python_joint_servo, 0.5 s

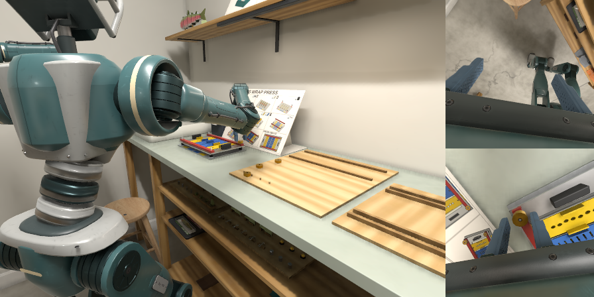R joints 68 27 -46 58 -126 106 160, 600 -279 63, 0 0 -100, -62 78 0, 33. L joints -12 115 26 111 118 -92 30, 365 370 236, 0 0 -100, 0 -100 0, 110. Torso joints 375. Base. Camera -458 -530 327, 92 29 -28, 29 -96 -3
right.servo_j([1.193, 0.469, -0.795, 1.020, -2.194, 1.853, 2.797])
right.gripper.move(0.033)
left.servo_j([-0.211, 2.014, 0.456, 1.942, 2.053, -1.606, 0.530])
left.gripper.move(0.110)
torso.move(0.375)
base.move(0.000, 0.000, 0.000)

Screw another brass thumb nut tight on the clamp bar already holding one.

right.servo_j([1.242, 0.468, -0.789, 1.020, -2.181, 1.904, 2.801])
